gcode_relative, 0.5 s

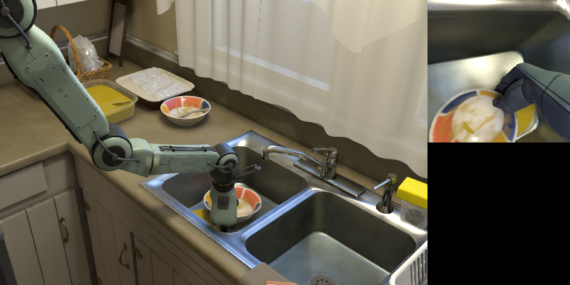R 592 -139 807, 46 40 -79, -60 -52 -61, 0, tips 18 47 148, 29 63 149, 6 63 149, -13 52 67. Camera -249 -966 1803, 58 63 -52, 74 -68 1

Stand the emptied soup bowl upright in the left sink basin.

G91 G1 X-0.2 Y-0.4 Z-10.3 A0.0 B0.0 C0.0 S0.3
